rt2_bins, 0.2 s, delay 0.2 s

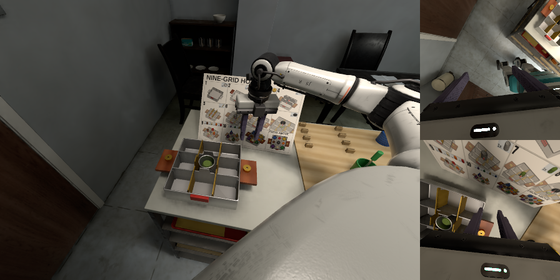R 438 -433 131, 0 1 -100, -55 -84 -1, 42. L 303 320 497, 0 0 -100, 0 -100 0, 128. Base. Head -34 45. Camera 137 -46 572, 59 -40 -70, -57 -82 0

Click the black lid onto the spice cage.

0 128 128 128 128 128 128 172 128 128 128 128 128 128 0 128 128 111 128 128
